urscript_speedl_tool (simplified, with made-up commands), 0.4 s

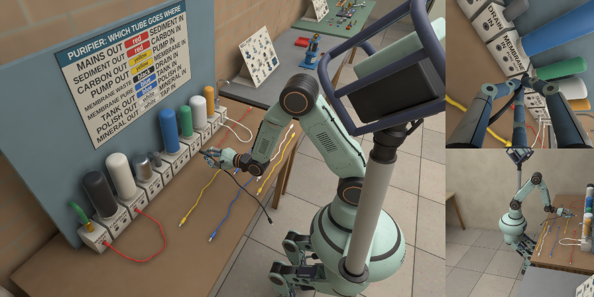R -64 848 869, -83 29 48, 28 -53 80, 4, tips 0 -8 147, 11 6 148, -9 4 147. Base. Camera 1766, 0 68 73, 100 0 0

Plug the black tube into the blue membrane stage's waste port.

speedl(in_tool([-0.080, -0.030, 0.114, -0.11, 0.18, 0.13]), a=5)
rq_move(255)
set_thumb([0.000, 0.000, 0.000])
set_index([0.000, 0.000, 0.000])
set_middle([0.000, 0.000, 0.000])
set_base([0.000, 0.000, 0.000])
